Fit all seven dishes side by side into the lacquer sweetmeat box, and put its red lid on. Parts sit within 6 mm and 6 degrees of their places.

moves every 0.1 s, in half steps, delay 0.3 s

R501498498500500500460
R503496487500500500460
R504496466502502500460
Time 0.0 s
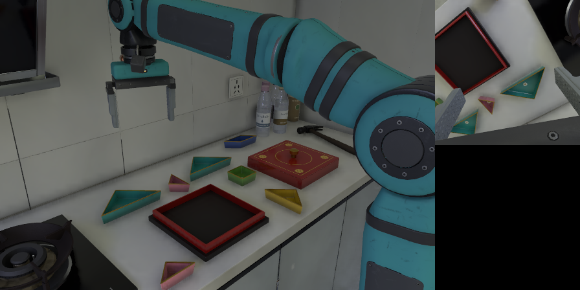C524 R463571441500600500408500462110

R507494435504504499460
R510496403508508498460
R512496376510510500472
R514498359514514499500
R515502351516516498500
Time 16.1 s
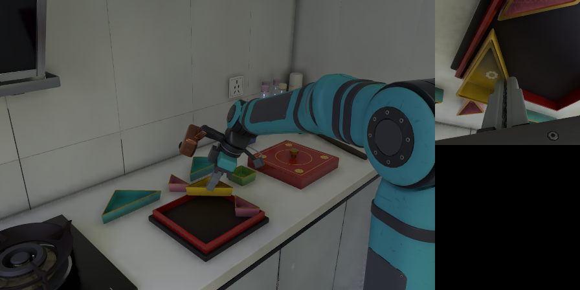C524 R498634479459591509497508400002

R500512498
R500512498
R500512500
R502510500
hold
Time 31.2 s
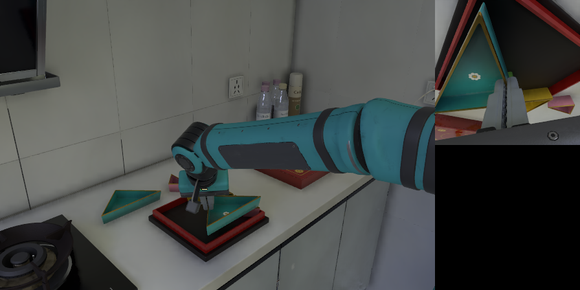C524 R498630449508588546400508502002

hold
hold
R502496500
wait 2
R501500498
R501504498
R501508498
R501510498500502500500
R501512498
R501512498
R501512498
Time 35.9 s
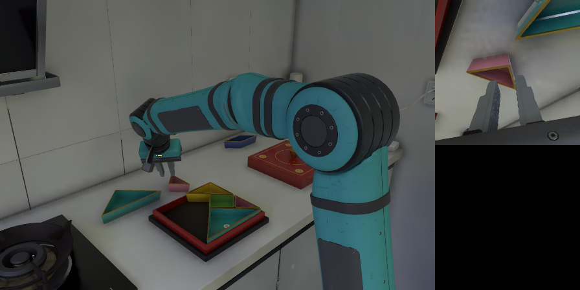C524 R466633499509589544400509503020

hold
hold
hold
R506512507500498500500
R508528515
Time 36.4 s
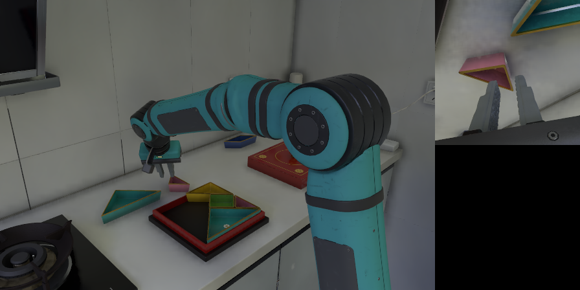C524 R466635501508589544400508503020

R509544522
R507544523
R506530515
hold
R502504501
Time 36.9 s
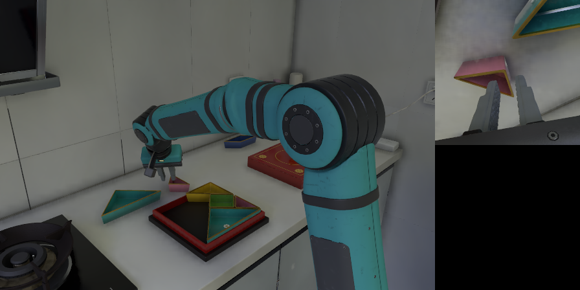C524 R466640504508589544400508502020

hold
hold
hold
R502496500500500500480
hold
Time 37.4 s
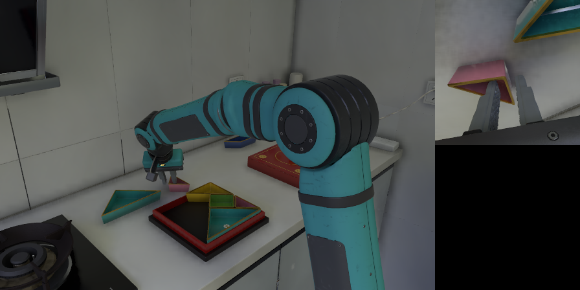C524 R467643505508589544400508502020

hold
hold
R501494498
R501478498
R503456495500494500500
R512428481500476500500
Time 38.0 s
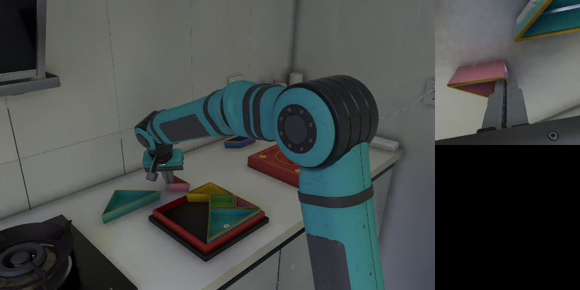C524 R467643506508589544400508502002

R522412464500452500500
R535416440500430500500
R544434424500416502500
R548460417500412502500
R550478414500410502500
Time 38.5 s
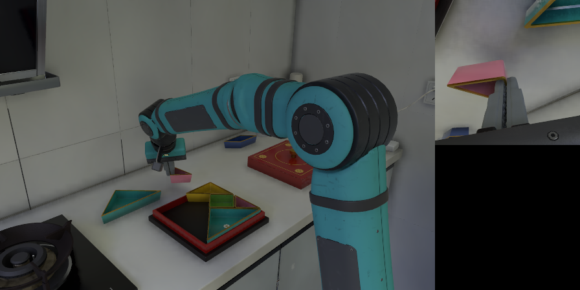C524 R469632502502589545401509486002

R548490417500410500500
R547494417500410500500
R548496415498408500500
R551496410498408500500
R554498405498410500500
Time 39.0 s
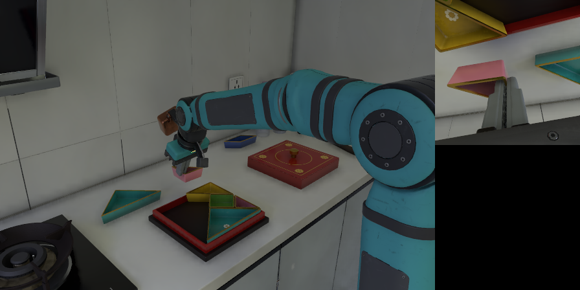C524 R478626486475589537428508431002

R554502403500416500500
R545514418498434500500
R533524441498452500500
R519524465
hold
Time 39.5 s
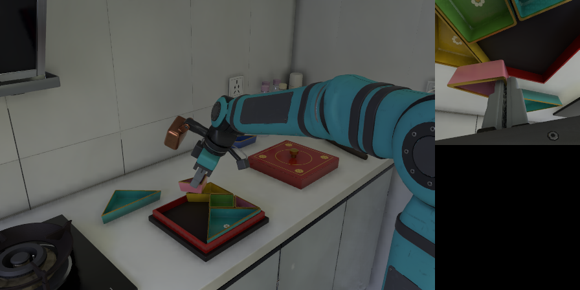C524 R489626468458589516481508402002

R504504493500496498500
hold
hold
hold
R500500498
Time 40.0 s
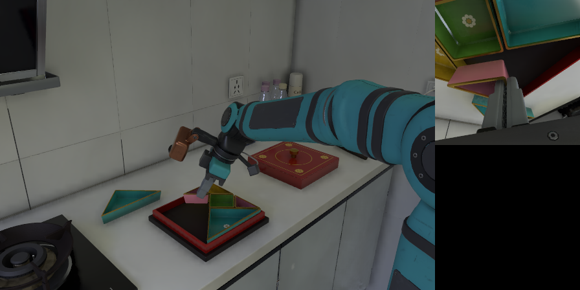C524 R492630462456589508497507400002

R500504498
R498508499
R498512499502500501500
R498512499
R500512498
R500512500
R502512500
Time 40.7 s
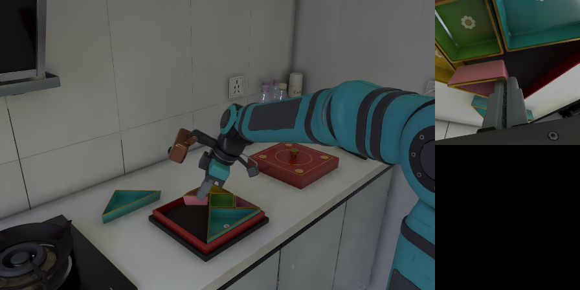C524 R492631462456590508497508400002

R502512500
R501512498
R500512498
R500514498
R500512498
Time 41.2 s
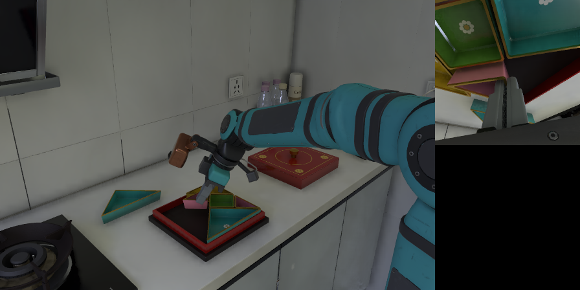C524 R492634462456589509497508400002

R501512498
R501512498
R502512500
R502512500
hold
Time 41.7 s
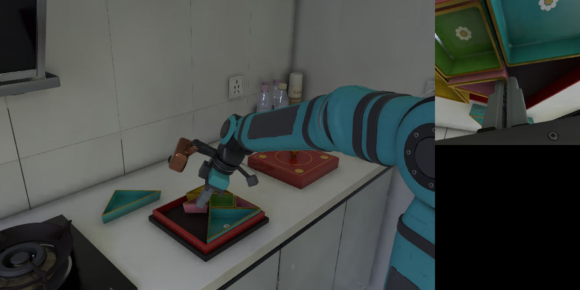C524 R491637462456589509497508400002

hold
hold
R500500498500498500518
hold
hold
